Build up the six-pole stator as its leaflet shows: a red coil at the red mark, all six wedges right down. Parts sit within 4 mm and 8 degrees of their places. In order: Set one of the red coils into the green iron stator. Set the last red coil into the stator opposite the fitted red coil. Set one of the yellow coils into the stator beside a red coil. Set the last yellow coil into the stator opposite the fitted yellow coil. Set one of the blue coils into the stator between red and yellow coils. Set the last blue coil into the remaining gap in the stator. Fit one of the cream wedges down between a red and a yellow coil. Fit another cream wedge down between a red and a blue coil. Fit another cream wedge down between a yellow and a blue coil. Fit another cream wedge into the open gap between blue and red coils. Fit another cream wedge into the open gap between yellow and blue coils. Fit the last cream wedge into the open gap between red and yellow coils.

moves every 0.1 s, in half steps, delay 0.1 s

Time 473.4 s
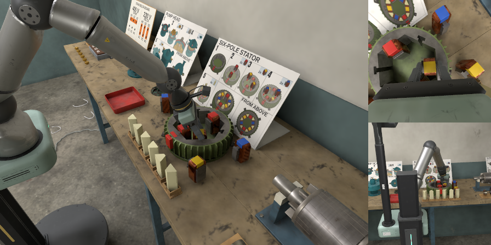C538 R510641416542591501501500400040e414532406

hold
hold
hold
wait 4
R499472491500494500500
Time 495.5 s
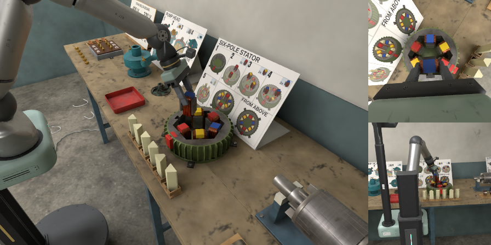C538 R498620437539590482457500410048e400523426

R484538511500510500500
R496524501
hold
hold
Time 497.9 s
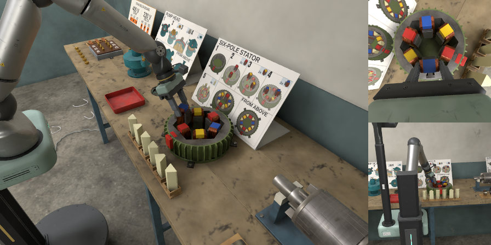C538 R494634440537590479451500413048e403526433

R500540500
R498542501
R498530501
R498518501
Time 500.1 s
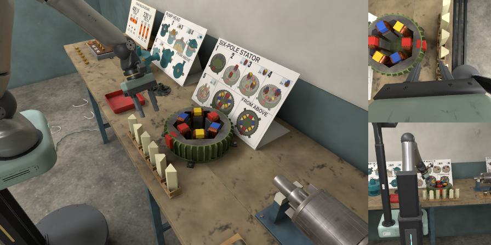C538 R463628428529587460419500441047e382515433

R474534491499510498500
R493524497
R497508500
hold
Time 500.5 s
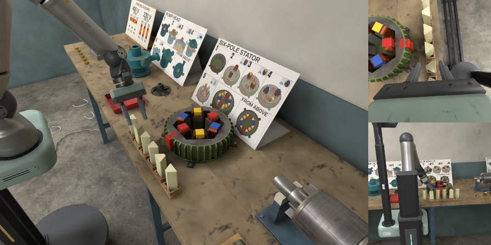C538 R454633425526586456414500449047e381515434

hold
R501518502
R500536503
R500534503
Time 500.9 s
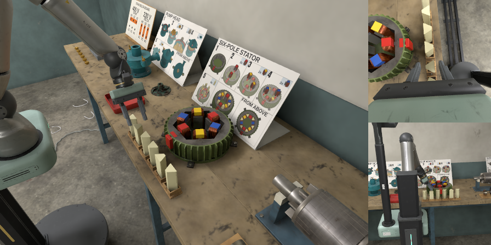C538 R454635425526586456414500450047e382516435

R498520501
R500510500
R500504500
hold
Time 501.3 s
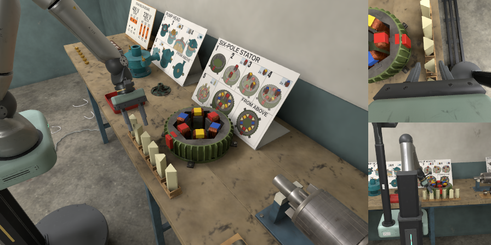C538 R454640426526586456414500449047e386518439

R500500500500500500460
R500500500500500500460
R500500500500500500474
hold
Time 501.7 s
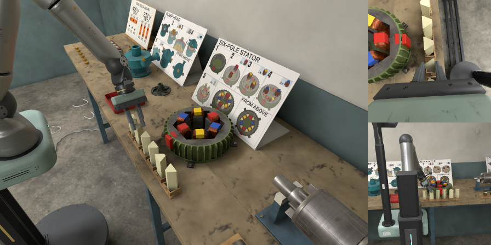C538 R454640426526586456414500449025e386518439

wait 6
R500464500500498500500
R500426500500494500500
R504404499500486500500
R514402500500480500500
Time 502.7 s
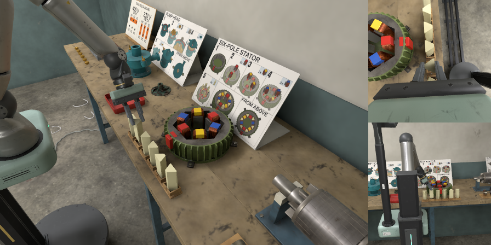C538 R454632426527586457415500447025e380515434

R539412493500478500500
R566430486500476500500
R589460481498472501500
R602484478497472500500
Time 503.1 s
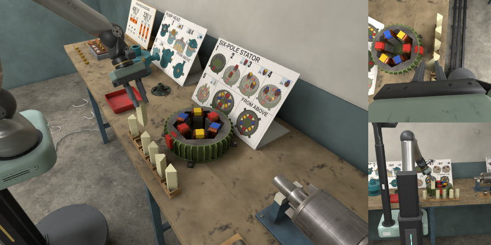C538 R463613424534586462425500434025e372511425

R606496477499472498500
R604500478502474499500
R602506478502476499500
R596512480499478498500
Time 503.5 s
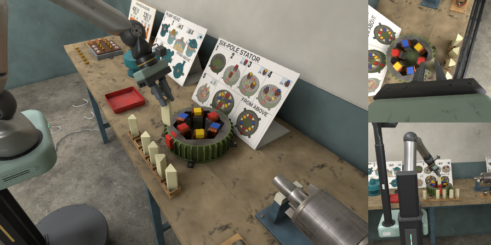C538 R483611420540586469439500421025e384515426

R564524487499484498500
R530534494
R509524499
R501510502500498500500
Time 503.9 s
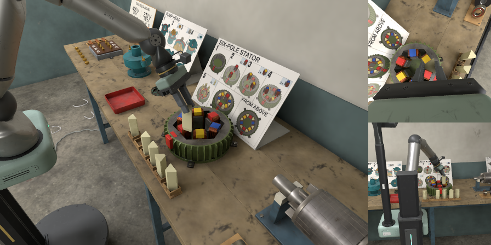C538 R500616416544586474450500413025e396520426

hold
hold
R498510501502500499500
R498520501
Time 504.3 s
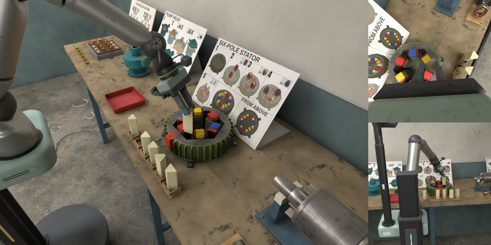C538 R500617416545586475451500413025e397520426

R500530500
R500540500500502500500
R500552500
R500558500
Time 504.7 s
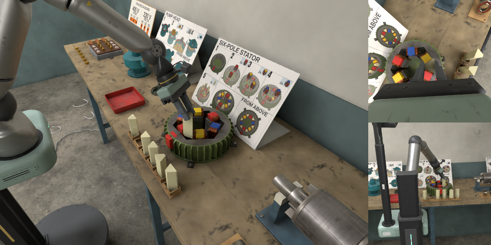C538 R500624416545586475450501413025e399522428

R500558500
R500552500
R498536501
R500520500500500500510
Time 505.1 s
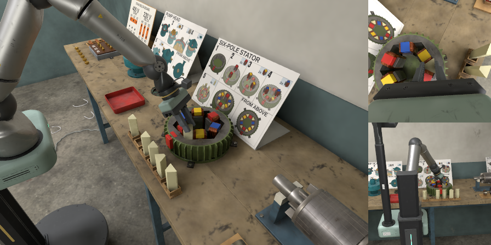C538 R500636417545586475450501413025e405527432

hold
hold
hold
hold
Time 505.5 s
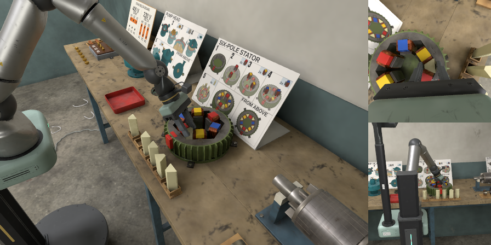C538 R500639417545586475450501413035e406528433

hold
R496468498500492500500
R490438490501482504500
R473446468503466508500
R460472450502452510521e456464402
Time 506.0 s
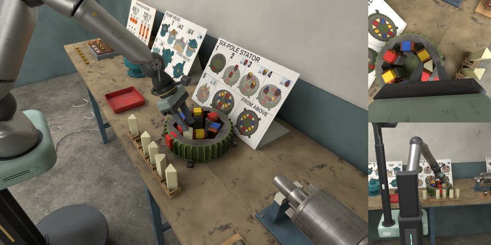C538 R499632416545586478456500410035e402524427

R455484446503448508500e459472409
R458494454502450503500e464482413
R461500454501452502500e467490414
R461502451503452500500e467496414
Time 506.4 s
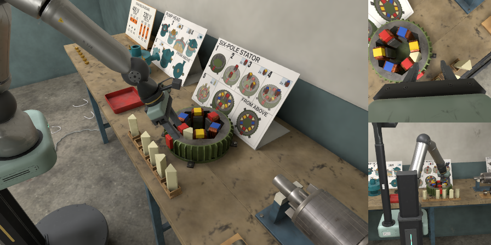C538 R489628403546589498496500400056e393518407

R462500453503450498500e465500415
R458502451504450495500e465504415
R455506446503450493500e462510414
R460514450501456492500e471516423
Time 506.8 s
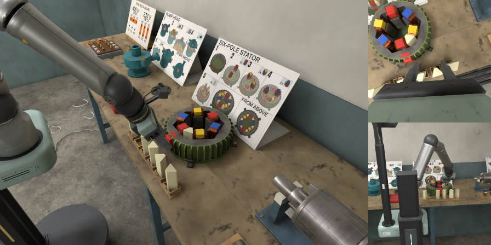C538 R481628394545588515529501404056e386518388

R475528468503472493500e490520441
R489532488502486496500e503518459
Re505510479
R499504498
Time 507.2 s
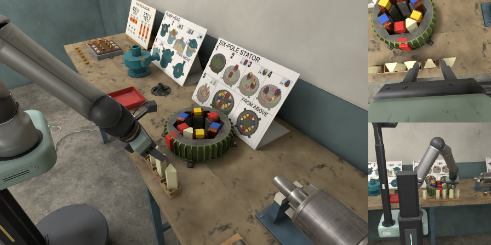C538 R475633387545585527550501413056e383521375

hold
hold
hold
R500514500
R500528500498498501500
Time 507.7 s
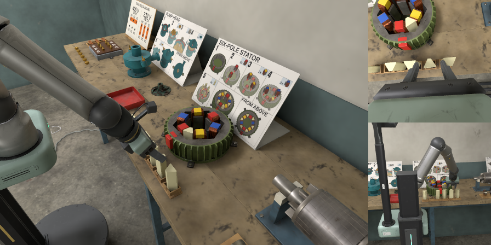C538 R475633387545585526550500413056e383522374

R500528500
R500520500499500498500
R499512498
hold
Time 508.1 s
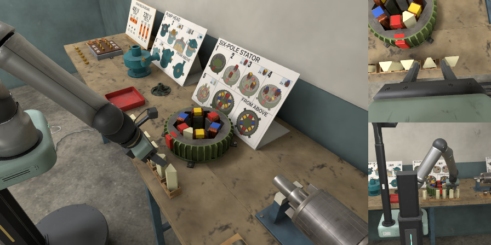C538 R475639387545586526551500414056e385524371

R500500500
R500500500500500500460
R500500500500500500460
R500500500500500500460
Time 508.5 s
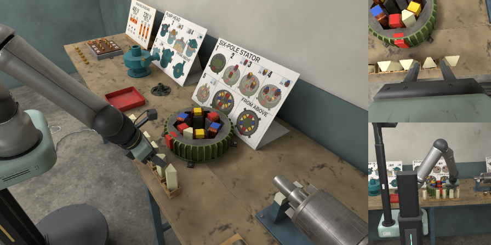C538 R475639387545585526551500414038e386525371

R500500500500500500490
R500500500500500500490
R500500500500500500490
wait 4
R500468500500502500500
R500434500500504500500
R500414503500510500500
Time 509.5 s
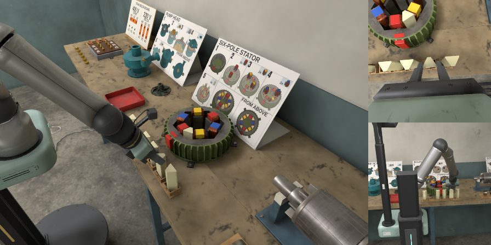C538 R475637387545585526550500413035e384523373

R503410505501516502500
R509414523500520500500
R514426541500522500500
R520450564500522500500
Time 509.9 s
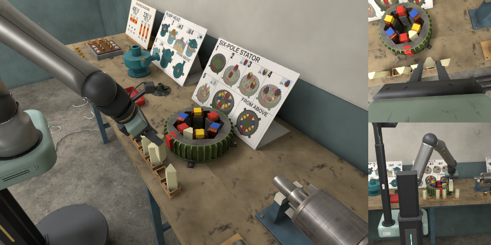C538 R476620388547586521542500409035e376514388

R526474579500522500500
R529490587500524500500
R527496588499524498500
R526498589499524498500
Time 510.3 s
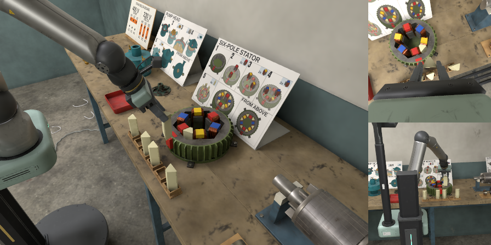C538 R481610405550586512523500403035e376511401

R527500591500522500500
R526508589502520499500
R523514579502518499500
R513524550500512500500
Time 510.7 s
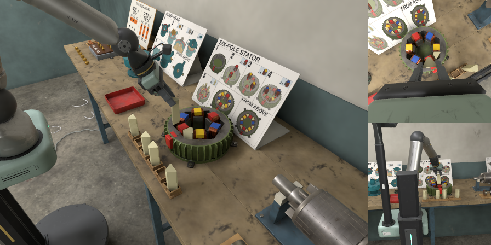C538 R487611425552585503507499400035e381512412

R505530521500506500500
R501522504
hold
hold
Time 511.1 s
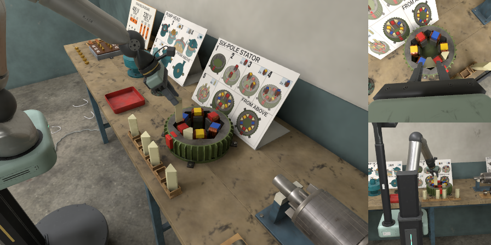C538 R489616432552585500501500400035e386514417

hold
R498510501
R498522501
R500530503
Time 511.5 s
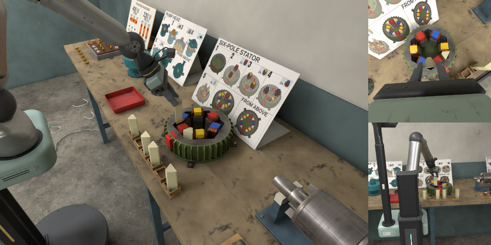C538 R489618432552586500501500400035e386514417

R500538500
R500550500
R500560500
R500558500
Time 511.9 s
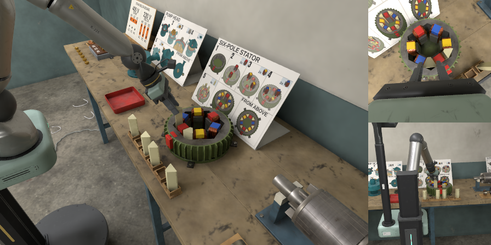C538 R489628432552586500501500400035e391517419

R499550498
R499536498
R500520500500500500510
hold
